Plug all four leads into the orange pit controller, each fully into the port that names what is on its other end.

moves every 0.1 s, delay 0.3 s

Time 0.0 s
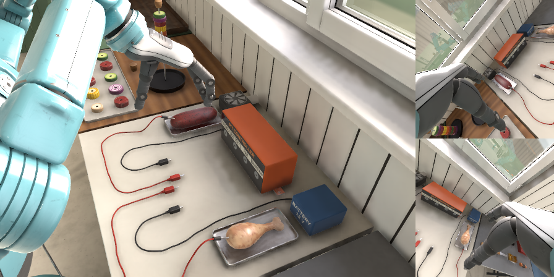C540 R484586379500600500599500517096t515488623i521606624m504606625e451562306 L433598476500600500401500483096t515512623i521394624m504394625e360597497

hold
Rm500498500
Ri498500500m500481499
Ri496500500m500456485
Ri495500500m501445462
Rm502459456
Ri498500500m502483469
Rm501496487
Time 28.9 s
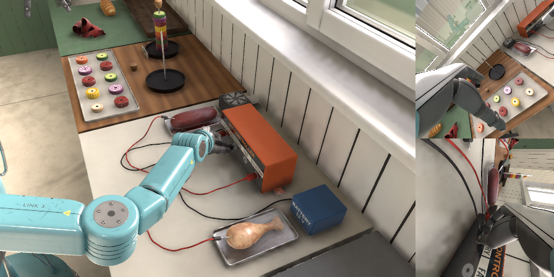C540 R513669439573563527465500594001t515536624i516558626m506545562e457627340 L380598516500600500408500460096t515512623i521394624m504394625e304597519

R509500498
R510501498
R511501498
R510501498
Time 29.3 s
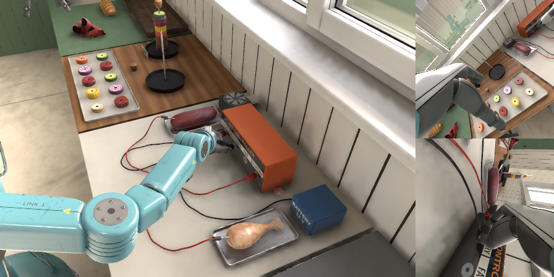C540 R514669440572564528464500593001t516536624i516558626m506545562e457627342 L379598516500600500408500460096t515512623i521394624m504394625e304597519

R511501497
R512501497
hold
R512502497
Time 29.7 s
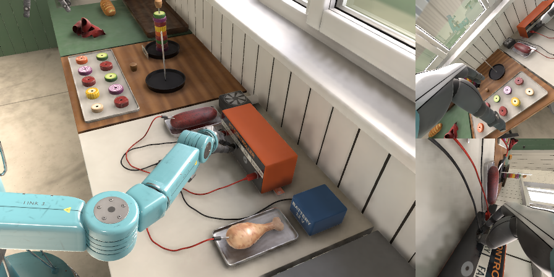C540 R515669440572564528464499593000t516537624i516559626m506545562e457627343 L379598516500600500408500460096t515512623i521394624m504394625e304597519

hold
hold
R508501498t502524490i505475489
R504501499t500508497i501491497
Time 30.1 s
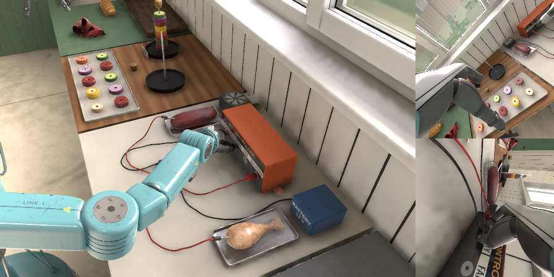C540 R515669440571564528464499593000t517537624i516559626m506545562e457627343 L379598516500600500408500460096t515512623i521394624m504394625e304597519

R502500500t500499500i500501500
R501500500t500499500i500501500
R500500500t500499500i500501500
R499500499t500498500i500501500
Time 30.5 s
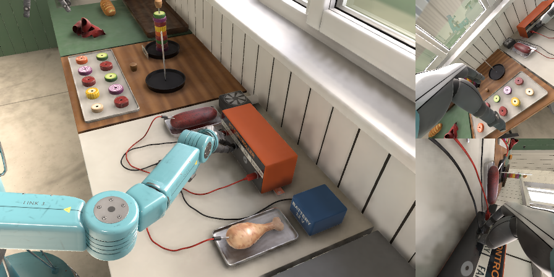C540 R515669440572564528464500593001t516537624i516560626m506545562e457627343 L379598516500600500408500460096t515512623i521394624m504394625e304597519

R496496498t500494500i500505500m500500502
R492492497t499488500i499511499e501492492
R485487495500501500500t499485500i500514499m500499505
R477484494499502500500t499487500m500498508
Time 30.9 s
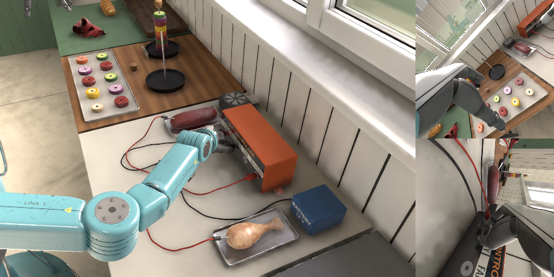C540 R515669440573563527465500594005t516534624i515562626m506545562e457627342 L380598516500600500408500460096t515512623i521394624m504394625e304597519

R468485493m500499508
R460487495500501500500
R454494497500502500500t500499500m500500503
R452501500500502500500
